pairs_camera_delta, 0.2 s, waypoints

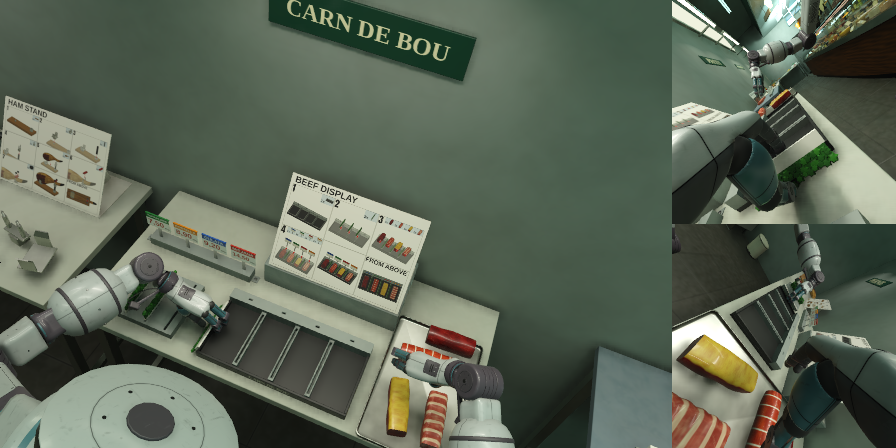R 227 386 1501, 10 23 97, -92 -35 17, 119, tips 21 -14 152, 30 130 154, 6 130 155. L -367 292 1646, 24 65 73, -91 -10 39, 37, tips 21 -29 153, 30 -86 155, 6 -87 154. Base. Camera 1492, 11 -66 -75

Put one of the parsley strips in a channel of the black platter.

R: position x=+0 y=+0 z=+0 thumb thumb_x=+0 thumb_y=+0 thumb_z=+0 index index_x=+0 index_y=+0 index_z=+0 | L: position x=+0 y=+0 z=+0 rotation rx=+0.1 ry=-0.4 rz=+0.4 grip=-7 thumb thumb_x=+0 thumb_y=-4 thumb_z=+0 index index_x=+0 index_y=+6 index_z=-1 middle middle_x=+0 middle_y=+3 middle_z=+0 | base forward=+0 left=+0 turn_left=+0.0
